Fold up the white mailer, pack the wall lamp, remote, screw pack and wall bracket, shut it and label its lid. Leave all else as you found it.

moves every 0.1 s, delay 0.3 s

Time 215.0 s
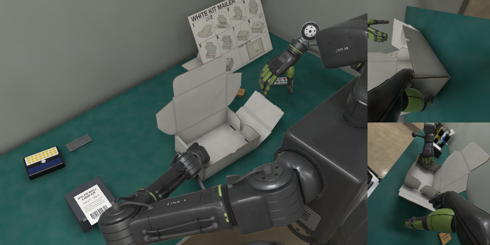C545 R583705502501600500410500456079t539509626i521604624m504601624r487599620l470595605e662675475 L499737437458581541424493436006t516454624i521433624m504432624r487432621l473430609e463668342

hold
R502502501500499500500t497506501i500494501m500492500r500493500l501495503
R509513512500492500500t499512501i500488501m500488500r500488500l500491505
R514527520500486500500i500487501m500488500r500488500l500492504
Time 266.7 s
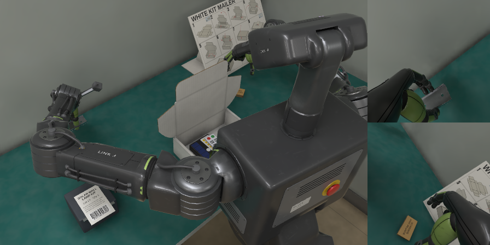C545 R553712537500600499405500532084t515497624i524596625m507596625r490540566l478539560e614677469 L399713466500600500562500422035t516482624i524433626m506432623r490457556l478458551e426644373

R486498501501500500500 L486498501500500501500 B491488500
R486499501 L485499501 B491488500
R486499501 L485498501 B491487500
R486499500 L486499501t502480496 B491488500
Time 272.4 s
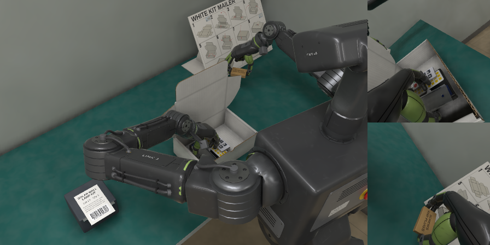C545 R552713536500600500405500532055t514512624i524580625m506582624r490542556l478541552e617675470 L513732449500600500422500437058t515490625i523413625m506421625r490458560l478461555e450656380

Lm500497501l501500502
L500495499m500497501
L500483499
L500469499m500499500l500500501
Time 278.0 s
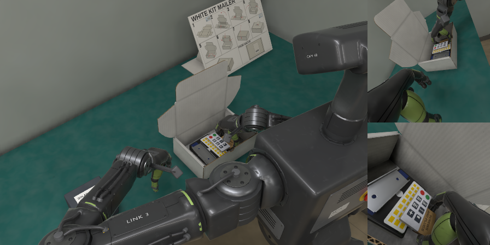C545 R537737465508599507440500580057t515510624i524581625m507582625r490543556l478542551e622707442 L476712407501600500469500405067t515494625i524412626m506412626r490459566l479461559e446643315

Rt500495500i500512500r500498507l501498506
Ri500508499m500501500l501499504
Rt500502500r500499503
Rr500500502l500500502
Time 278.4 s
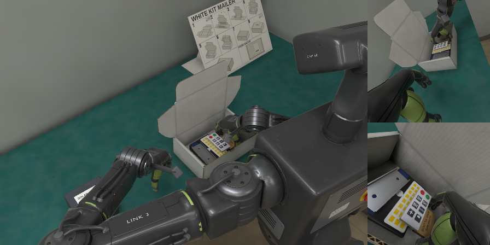C545 R537737465508599507440499580073t515502624i524589625m507590625r490542557l478541552e623707442 L476712407501600500469500405067t515494625i524412626m506412626r490459566l479461559e446643315

Ri501500500r500500502
Ri500499500
R501491500i500497500r500500502l500500501
R501478500i500497501
R500464500i500497501r500499501l500500501
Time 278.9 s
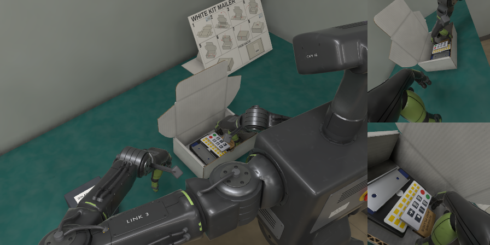C545 R537738465508599506440500580077t515502624i524596625m507591625r490541564l478540558e623707442 L476713407501600500469500405067t515494625i524412626m506412626r490459566l479461559e446643315

R501454500499500501500t500501500i500497500m500499500r500499501l501499501e489489515
R506451500498499503500t500512500i500488500m500488500e495487516
R515452500499497505500i500488500e506488514
R526456500499495506500t500511500i500487500m500488500
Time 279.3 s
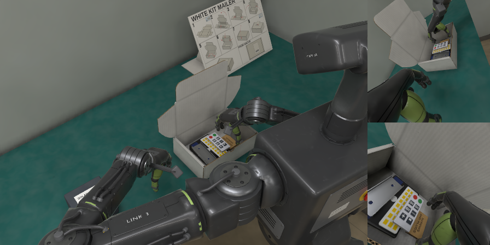C545 R537727465508600506440500580075t515502624i524593625m507591625r490540566l478540559e621705444 L476713407501600500469500405067t515494625i524412626m506412626r490459566l479461559e446643315

R534460499500494507500t500510500i500488500m500488500
R528472498500495506500t500509500i500489500m500494500
R513488498t500508500i500495500m500495500
Rt500503500i500497500m500497500
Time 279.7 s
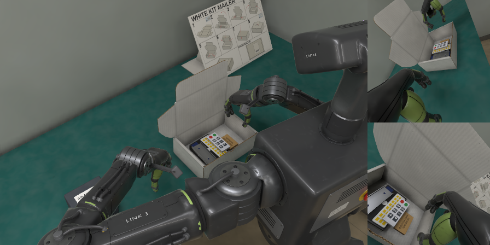C545 R542709465501600505437497577052t515513624i524580625m507580625r490540566l479539559e623700450 L476713407501600500469500405067t515494625i524412626m506412626r490459566l479461559e446643315

R500499500500500500500t500499500m500499500
Rt501505499i500495499m500496499r500501499
Rt500501500i500499500m499500500r499500500
Rt500507499i500498500m500497500r500500499l500500499
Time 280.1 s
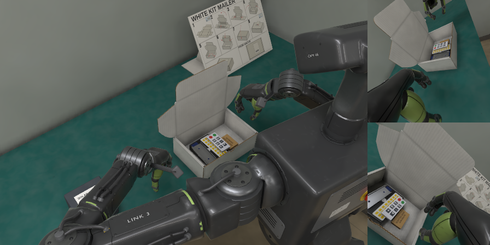C545 R549702465495600505433493574034t515522625i524571625m507571625r490540566l479539559e631698451 L477712407501600500469500405067t515494625i524412626m506412626r490459566l479461559e446643315

R501500501t500499500i500502500m500501500r500500501l500500501
R501501502t500499500
Ri500502500m500501500l500500501
hold
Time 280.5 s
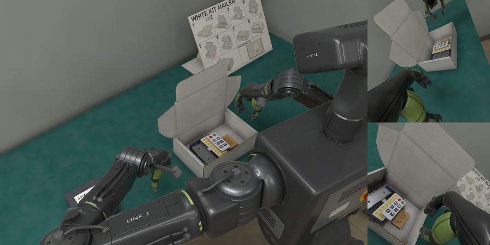C545 R549702465495600505433493574028t515526624i524568625m506569625r490540566l479539559e631698451 L476712407501600500469500405067t515494625i524412626m506412626r490459566l479461559e446643315

hold
B499499501
B492495505
B480489511
B467482518
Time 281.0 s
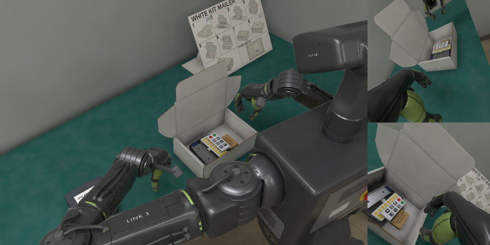C545 R549702465495600505433493574031t515524624i524570625m506570625r490540567l479539560e631698451 L476713407501600500469500405067t515494625i524412626m506412626r490459566l479461559e446643315

B457475524
B451472528
R503499500 B450471529
B453473527
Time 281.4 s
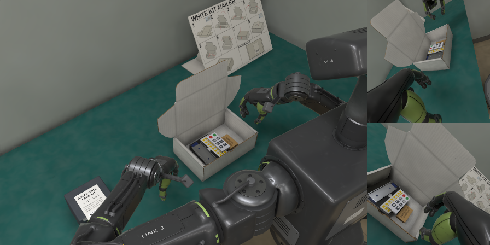C545 R555702458495600505430493571031t515524624i524570625m506570625r490540567l479539560e637698448 L484713397501600500473500404067t515494625i524412626m506412626r490459566l479461559e456643306

B461477523
B471483517
B483490510
hold
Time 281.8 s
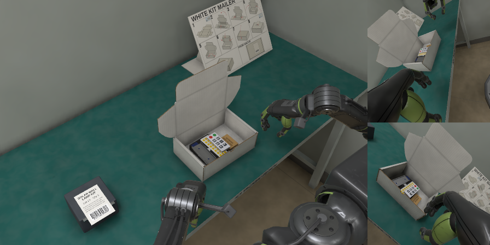C545 R569702443494600505425492565031t515524624i524570625m506570625r490540567l479539560e650698440 L504712377500600501481501402067t515494625i524412626m506412626r490459566l479461559e482643284

hold
hold
hold
hold
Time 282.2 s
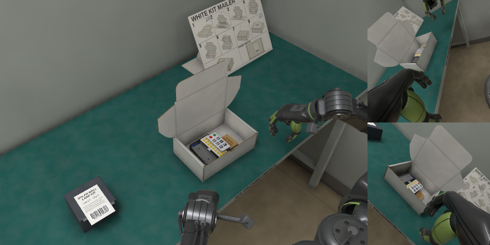C545 R573702440494600505423492563031t515524624i524570625m506570625r490540567l479539560e656698438 L510712372500600500483500401067t515494625i524412626m506412626r490459566l479461559e493643276

hold
hold
hold
hold
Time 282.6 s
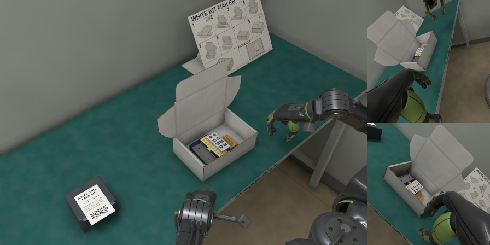C545 R572702440495600505423493563031t515524624i524570625m506570625r490540567l479539560e655698438 L509713372501600500483500401067t515494625i524412626m506412626r490459566l479461559e493643276

R491487515501500501500 L493494515501493497500t500491500i500510500m500511500
R483474530 L485488530502486494500t500490500i500511500m500512500
R479469536501499501500 L481486537503484493500t500490499i500511499m500512499
R478470536501499502500 L481486537503483493500t500490499
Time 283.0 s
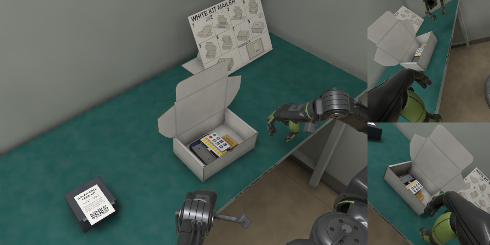C545 R572702441495600505423493563031t515524624i524570625m506570625r490540567l479539560e655698438 L509712372501600500485501401067t515494625i524413626m506412626r490459566l479461559e493643276

R478470535501499502500 L482486536503483493500t500492500i500505500m500505500
R478469533502499502500 L483485535503484493500t500497500i500504500
R475469530502501503500 L483485535503484493500t500498500
R471470527502502503500 L483486535503483493500t500496499i499502500m500503499r500500499e491497527
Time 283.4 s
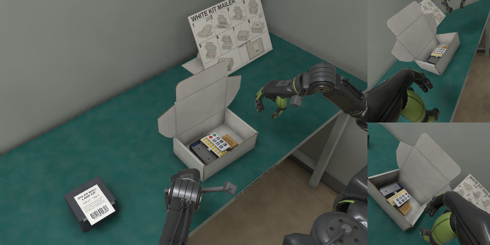C545 R562689457493600506423490562031t515524624i524570625m506570625r490540567l479539560e646691445 L501707389512599506510505401041t515481624i524425625m506425625r490459566l479461559e488644286

R466471522502503502500 L483486535504483494500t500501500i500499500m500501499
R462473516503505502500 L483485535504483494500t500495499i500502500m500503499l500500499
R458475509503507502500 L483486535503484493500t500501500i501500500m500499500r500501500l501500500
R456478505503508502500e461472495 L483487535503484493500i500501500r500500501
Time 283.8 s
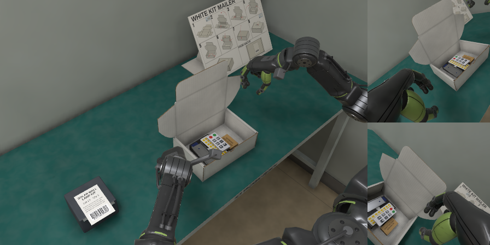C545 R550676470490599508424487563031t515524624i524570625m506570625r490540567l479539560e633681450 L493701405520597515535507407033t515477624i523429625m506429625r490459566l479461559e484643298

R455479501503509502500e466465496 L483486535503483493500t500502501l500500501
R454480500503509503500e464465492 L483485535503483494500
R454481500503509503500 L484486536503483494500
R458482499503509503500 L484486536503483494500
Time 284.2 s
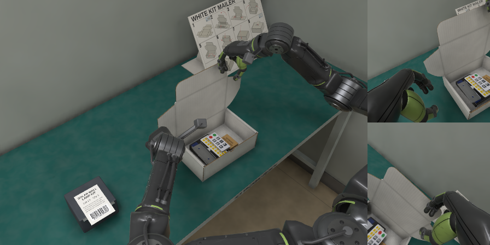C545 R530666474489599512431484570031t515524624i524570625m506570625r490540567l479539560e616670450 L485695421526593525558506419033t515477624i524429625m506429625r490460566l479461559e482643310

R475488498 L483485535504484493500
R493495498501502501500 L485486532504485494500
R502499500 L492491520502490497500
hold
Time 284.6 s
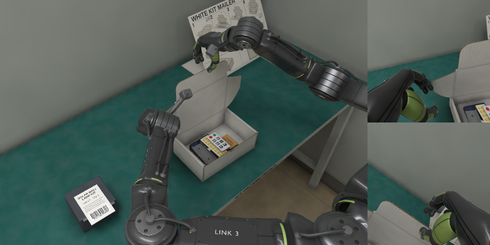C545 R511658474488598516440480578031t515524624i524570625m506570625r490540567l479539560e599655444 L478689437528589536577502436034t515478625i524429625m506429625r490460567l478461560e482643324

L501498500
hold
L501499499500500500500
hold
